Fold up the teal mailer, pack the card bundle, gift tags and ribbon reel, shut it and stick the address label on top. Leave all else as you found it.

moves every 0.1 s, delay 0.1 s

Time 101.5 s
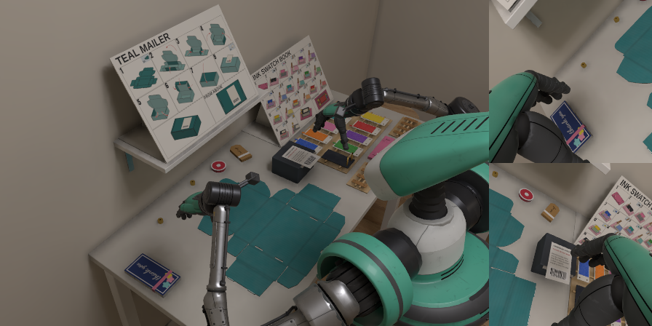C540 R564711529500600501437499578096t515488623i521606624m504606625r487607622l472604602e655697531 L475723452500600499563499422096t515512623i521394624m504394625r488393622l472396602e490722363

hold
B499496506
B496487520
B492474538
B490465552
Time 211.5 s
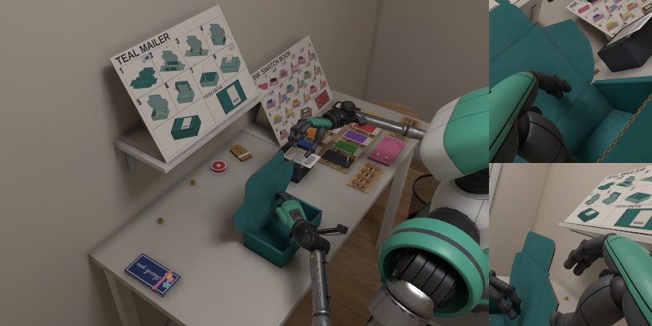C540 R541728537446556438434425490056t515511624i524582625m506582625r490540566l479539559e655726536 L531763498472578556529563428096t515513623i524394624m506393626r490460566l479461559e555751369

R494498502 L503501501510484504500e562524512
R498499500 L503501501510484504500
R500500500500500501500 L501504501506489503500
L499508501502495501500
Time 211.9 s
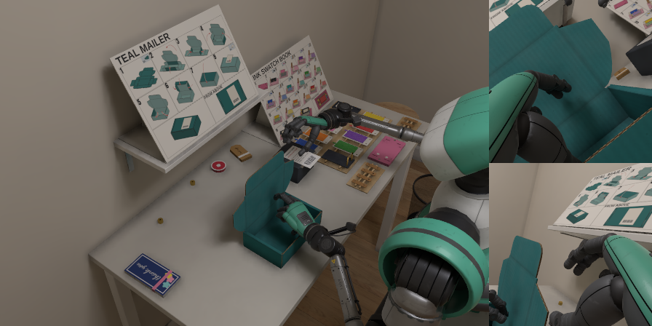C540 R539727538444554437435424494056t515511624i524582625m506582625r490540566l479539559e654726535 L531763498456568559540574446096t515513623i524394624m506393626r490460566l479461559e578759373

L497510502
L497511502
L497510502e499500502
L497513502e496500501
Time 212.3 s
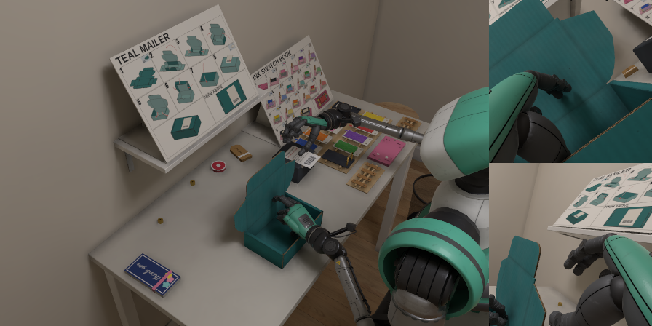C540 R538727538444554437435424494056t515511624i524582625m506582625r490540566l479539559e654726535 L531765499455567559541574447096t515511623i524394624m506393626r490460566l479461559e579759374

L496513503e498501502
Lt501503499
Lt502505499
Lt503506498
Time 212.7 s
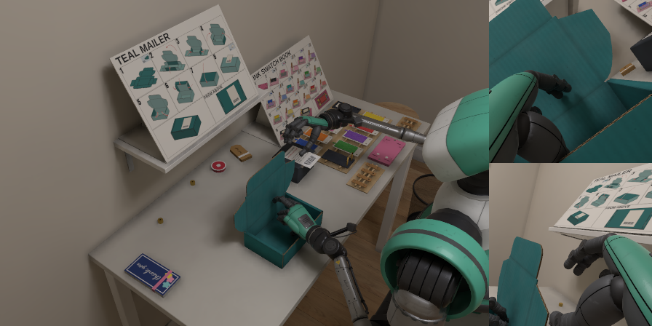C540 R539727538443554437435424494056t515511624i524582625m506582625r490540566l479539559e654727535 L531766499457569558542572445096t513508624i524394624m506393626r490460566l479461559e576758374

Lt503507498
Lt504509497
Lt504510497
R498501503 Lt505510496
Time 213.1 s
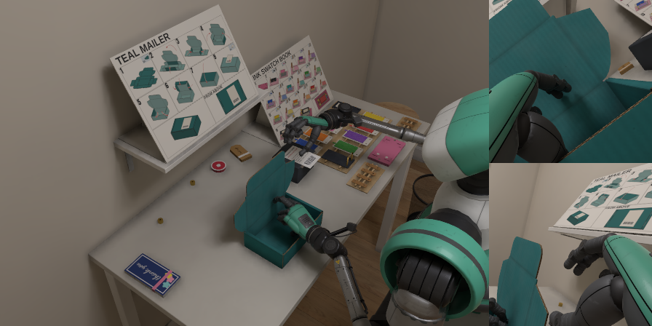C540 R539727538443554437435424494056t515511624i524582625m506582625r490540566l479539559e654727535 L531766499457569557542572444096t513507624i524394624m506393626r490460566l479461559e576758374

Lt506509497
Lt503508497
Lt505508498
Lt505508498
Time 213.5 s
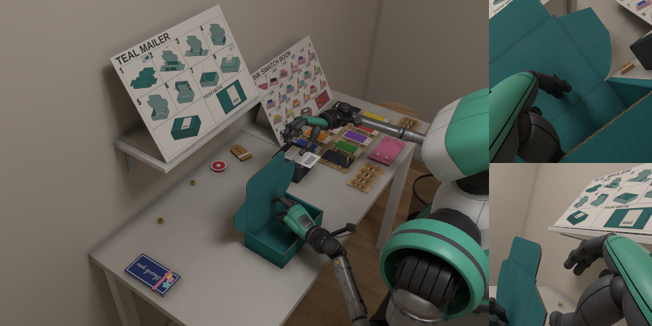C540 R539727538443554437435424494056t515511624i524582625m506582625r490540566l479539559e654727535 L531766499456569558541572445096t514507624i524394624m506393626r490460566l479461559e576759374

Lt506508497
hold
Lt502509497
Lt503510497
Lt502511496
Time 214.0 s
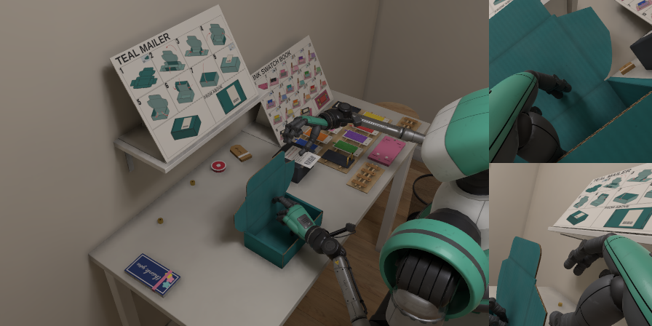C540 R539727538443554437435424494056t515511624i524582625m506582625r490540566l479539559e654727535 L531766499456569558541573445096t514507623i524394624m506393626r490460566l479461559e576759374

Lt501511496
Lt503512496
Lt502513495
Lt503513495
Lt501514494
Lt498514494
Lt503515494
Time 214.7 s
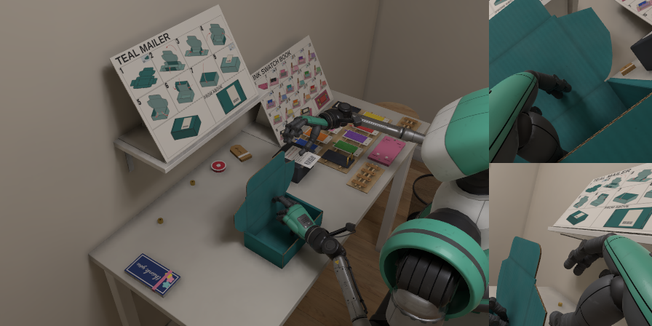C540 R539727538443554437435424494056t515511624i524582625m506582625r490540566l479539559e654727535 L530766499456568558541573445096t514509622i524394624m506393626r490460566l479461559e576759374

Lt502515494
Lt502516494
Lm501500500
Lt501517493m501500499
Lt503517493
Lt502518493
Lm499500500
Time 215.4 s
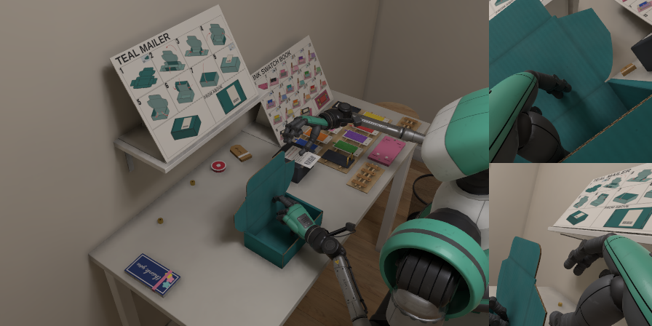C540 R539727538443554437435424494056t515511624i524582625m506582625r490540566l479539559e654727535 L530766499456568558541573446096t514510623i524394624m507394625r490460566l479461559e576759375

Lt499518492
Lt502518492
R496501497
R488501486500501499500 Lt503519491
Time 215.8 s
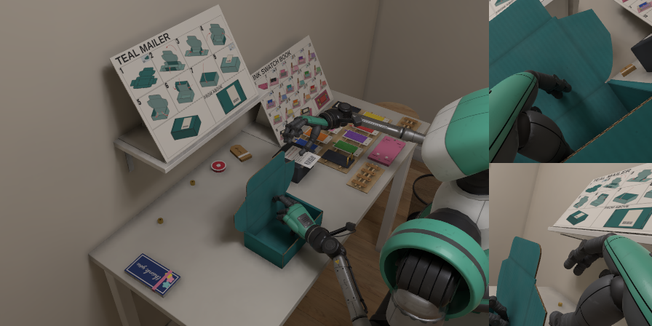C540 R539727538443554437435424494056t515511624i524582625m506582625r490540566l479539559e654727535 L531766499456568558541573446096t514510623i524394624m506394625r490460566l479461559e576759375

R481501475
R478500469
R478500469500501500500 Lt502520491
R478500470e491503497
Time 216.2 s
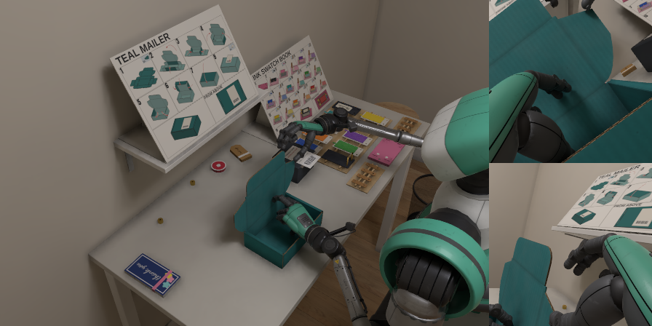C540 R532727528443554438435425494056t515511624i524582625m506582625r490540566l479539559e650729534 L530766499456568558541573446096t514511623i524394624m506394625r490460566l479461559e576759375

R481501473501501502500 Lt502518492
R490501484505501507500 Lt502517492
R499502494509501511500 Lt502516493
R503502498511500514500 Lt502515493
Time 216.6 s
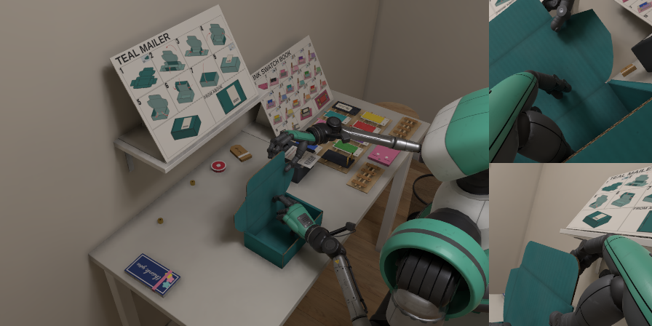C540 R526727519438553443441420490056t515511624i524582625m506582625r490540566l479539559e649732531 L530766499456568558541573446096t514510623i524394624m506394625r490460566l479461559e576759375

R503503498511500515500 Lt502514494
R503503498511500515500 Lt503513494
R502503498511500514500e501510490 Lt503512495
R502503498511500514500 Lt503511495
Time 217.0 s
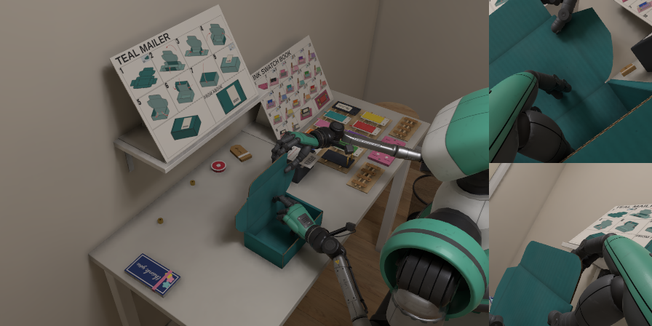C540 R528727518428548450457413477056t518511624i523583625m506582625r490540566l479539559e649737527 L531766499456568558541573446096t514509624i524394624m506394625r490460566l479461559e576759375

R503504497512500515500t496500500 Lt503510496m501499501
R503505497512500515500t494501500 Lt503509496
R502506497512500515500t492501500i502498500 Lt503508496
R502508498512500515500t490500500
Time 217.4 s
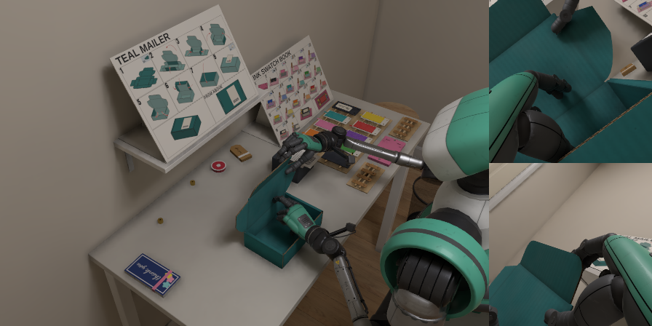C540 R529727516419541458474411463056t521511624i523584625m506582625r490540566l479539559e650742522 L531766499456568558541573446096t515507624i524394624m507394626r490460566l479461559e577758374

R502509497512499515500t489500499i502497500e497509489 Lt503510496
R502510497512499515500t488499499e497508490 Lt503510497
R502511497512499516500t488497499e496509489
R502514498512500516500t488496500e494509488 Lm499499499
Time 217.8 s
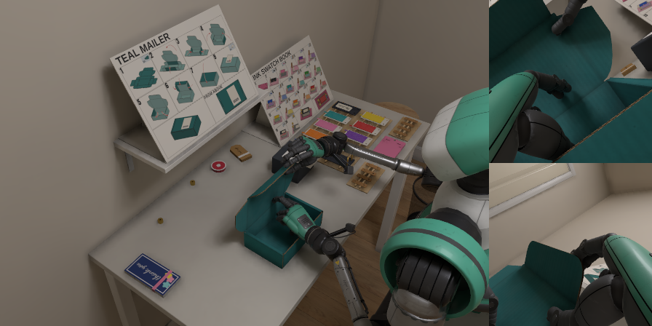C540 R531729515412530463493415448052t518515624i523583625m506582625r490540566l479539559e649745517 L530766499455568558541573446096t515507623i524394624m507393626r490460566l479461559e577759375

R501518499511500514500t488494500 Lm499500499
R499523500508499510500t490491500i502498500
R498527501505499505500t492488500
R496528502499499497500t495487500i502497500
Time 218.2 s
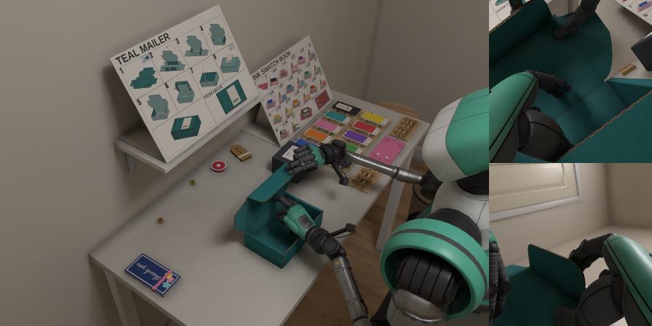C540 R532735514408518466507422438050t510518624i524583625m506582625r490540566l479539559e647748513 L530766499456568558541573446096t515507623i524394624m506393625r490460566l479461559e577759374

R496524503495500493500t498487500
R496516503496500494500t501489500i501496500
Rt504495500i500497500
Rt505499500i499498500m501498500
